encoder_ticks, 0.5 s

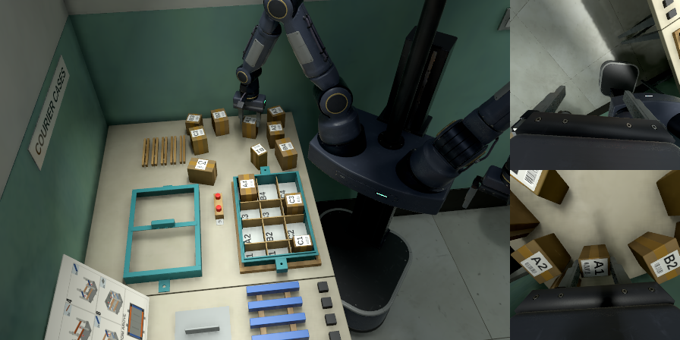R joints 50 13 -34 126 11 24 -111, 102 -493 70, 0 0 -100, 33 -94 0, 53. L joints -17 -14 -21 113 -26 80 1, 288 332 311, 0 0 -100, 0 -100 0, 110. Torso joints 578. Base. Camera 1108 196 1135, -56 -37 -74, -55 84 0
2618,2193,1656,3483,2178,2320,780,53,1851,1885,1805,3334,1756,2960,2058,110,578,0,0,2048

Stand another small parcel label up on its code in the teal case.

2495,2062,1596,3479,1986,2433,977,49,1852,1885,1805,3334,1756,2960,2058,110,578,0,0,2048
